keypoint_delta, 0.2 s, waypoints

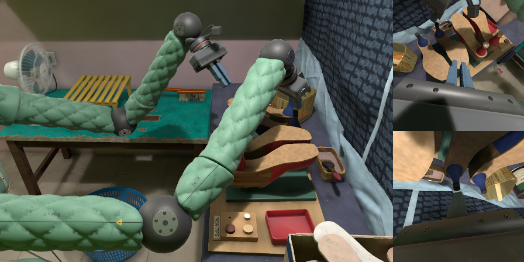R 290 504 877, 45 85 28, -53 0 85, 0. L 77 453 937, 55 68 -48, -74 13 -66, 8. Base. Camera 699, -2 56 83, 100 3 0

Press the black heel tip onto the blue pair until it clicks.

R500502500 L500500500496500497503499503 B500500500
